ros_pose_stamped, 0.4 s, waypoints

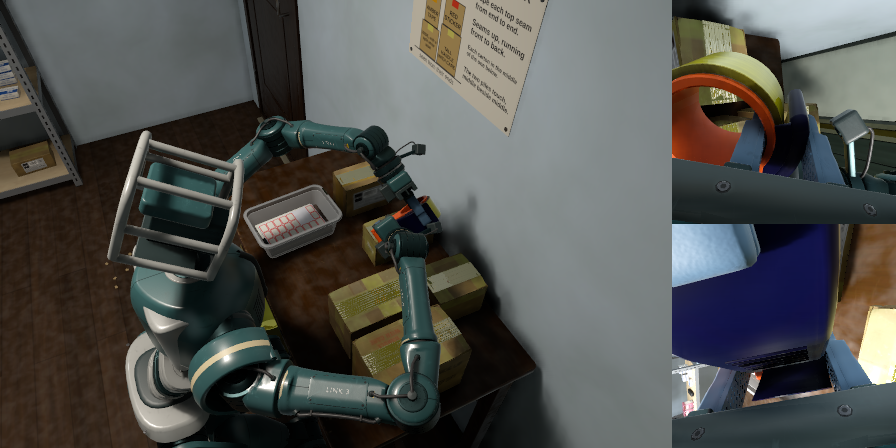R 477 0 995, 19 73 -65, 31 -68 -67, 58. L 542 -47 1071, 31 -68 -67, -30 -74 60, 28. Base. Camera 43 -683 1895, 28 63 -73, 91 -42 -2
right_pose: {position: {x: 0.4769, y: -0.0002, z: 0.9950}, orientation: {x: -0.903, y: -0.107, z: -0.152, w: 0.388}}
right_gripper: {position: 0.0576}
left_pose: {position: {x: 0.5417, y: -0.0465, z: 1.0713}, orientation: {x: 0.909, y: -0.087, z: 0.206, w: 0.352}}
left_gripper: {position: 0.0282}
base: {forward: 0.0000, left: 0.0000, turn_left: 0.000}

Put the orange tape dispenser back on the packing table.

right_pose: {position: {x: 0.4769, y: -0.0003, z: 0.9952}, orientation: {x: -0.903, y: -0.107, z: -0.152, w: 0.388}}
right_gripper: {position: 0.0896}
left_pose: {position: {x: 0.5417, y: -0.0462, z: 1.0712}, orientation: {x: 0.910, y: -0.088, z: 0.206, w: 0.349}}
left_gripper: {position: 0.0003}
base: {forward: 0.0002, left: 0.0000, turn_left: 0.000}
